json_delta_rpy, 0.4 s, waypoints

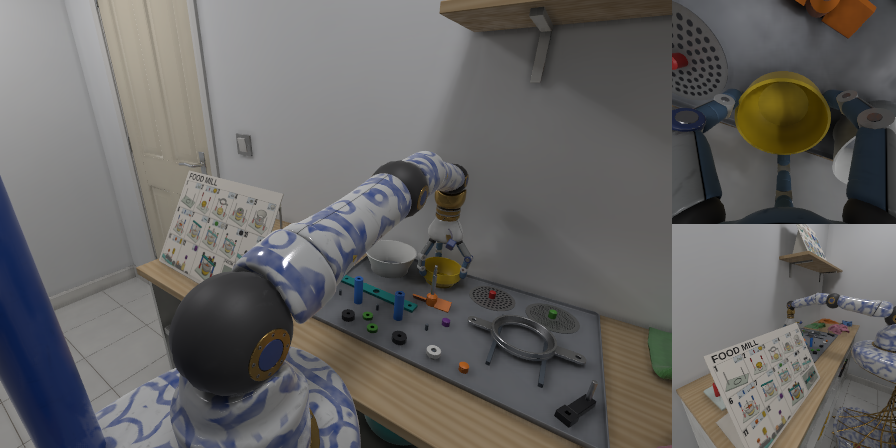R 724 -10 52, 4 0 -100, 8 100 0, 100, tips 0 -59 147, 49 28 147, -51 29 147. Base. Camera -90 -225 504, 76 53 -38, 58 -82 0

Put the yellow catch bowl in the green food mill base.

{"arm": {"position": {"x": -2.1, "y": 3.2, "z": 27.1}, "grip": 0.60, "thumb": {"thumb_x": 0.0, "thumb_y": 8.3, "thumb_z": 0.1}, "index": {"index_x": -11.6, "index_y": -5.9, "index_z": 0.0}, "middle": {"middle_x": 11.6, "middle_y": -6.4, "middle_z": -0.6}}}
